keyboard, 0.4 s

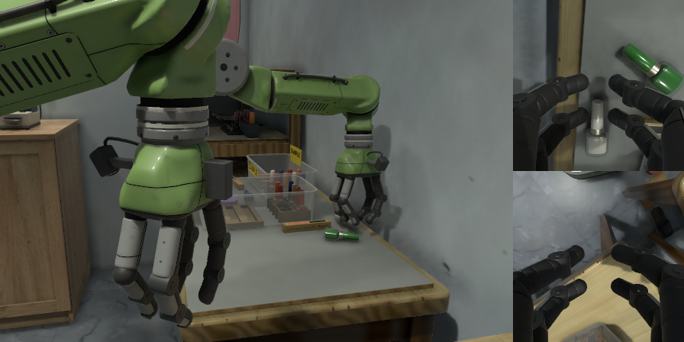R -70 203 337, -1 100 0, 38 0 92, 24, tips 18 -20 147, 18 20 147, -18 20 146, -18 -20 146. L 222 294 811, 3 99 -11, -95 -1 -32, 17, tips 19 16 146, 18 -17 146, -18 -17 146, -18 18 146. Base. Camera 337, 0 23 97, 100 -1 0

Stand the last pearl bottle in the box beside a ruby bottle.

L> f16 z2
